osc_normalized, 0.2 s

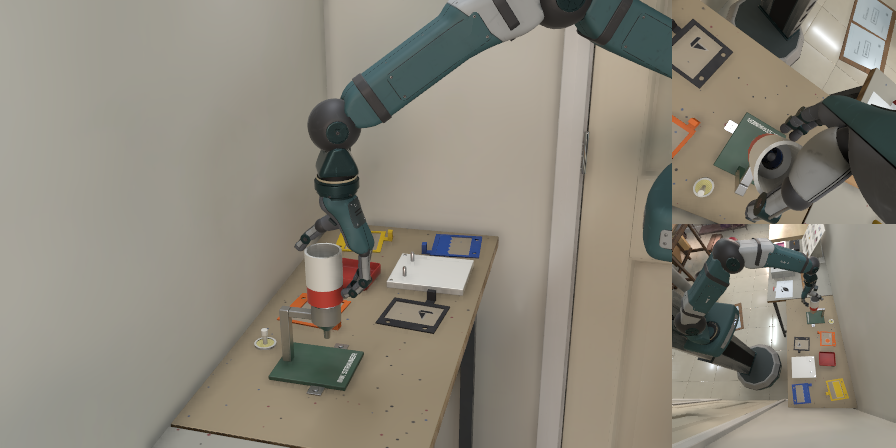R 569 363 188, 60 4 -80, -80 -5 -60, 87, tips 15 -4 124, 24 98 125, 7 98 125. Camera -65 1324 743, 50 -78 -39, -85 -52 -4

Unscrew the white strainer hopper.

[0.003, 0.008, 0.011, -0.001, 0.001, -0.385, -0.82, 0.000, 0.000, 0.000, 0.000, 0.000, 0.000, 0.000, 0.000, 0.000]
